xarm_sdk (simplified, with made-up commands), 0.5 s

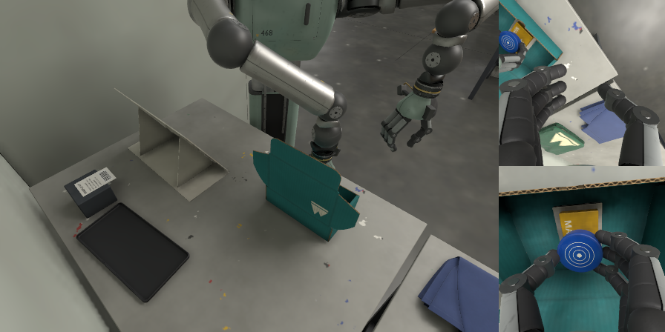R 450 85 875, 0 -1 -100, 69 73 -1, 52, tips 0 -37 145, 23 25 147, 0 32 146, -23 20 146. L 433 309 1056, 9 -8 -99, -3 100 -8, 40, tips 0 30 145, 23 -28 146, 0 -28 146, -23 -28 146. Base. Camera 1036 -111 1583, -71 -1 -71, 1 100 -3
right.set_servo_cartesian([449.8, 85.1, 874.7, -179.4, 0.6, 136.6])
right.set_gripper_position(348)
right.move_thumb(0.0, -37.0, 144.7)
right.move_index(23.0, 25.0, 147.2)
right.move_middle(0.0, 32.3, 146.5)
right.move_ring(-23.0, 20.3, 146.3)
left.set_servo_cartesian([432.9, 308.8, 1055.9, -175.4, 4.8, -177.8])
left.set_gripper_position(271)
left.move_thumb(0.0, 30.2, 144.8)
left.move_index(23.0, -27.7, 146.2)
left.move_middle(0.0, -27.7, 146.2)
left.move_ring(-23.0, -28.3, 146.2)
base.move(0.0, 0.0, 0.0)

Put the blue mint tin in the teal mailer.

right.set_servo_cartesian([449.7, 85.4, 860.4, -179.8, 0.9, 136.7])
right.set_gripper_position(250)
right.move_thumb(0.0, -21.3, 141.7)
right.move_index(23.0, 14.8, 144.8)
right.move_middle(0.0, 24.8, 145.4)
right.move_ring(-23.0, 14.0, 144.4)
left.set_servo_cartesian([433.0, 308.9, 1055.8, -175.4, 4.8, -177.8])
left.set_gripper_position(273)
left.move_thumb(0.0, 30.0, 144.4)
left.move_index(23.0, -27.8, 146.2)
left.move_middle(0.0, -28.3, 145.9)
left.move_ring(-23.0, -28.4, 146.1)
base.move(0.1, -0.1, 0.0)
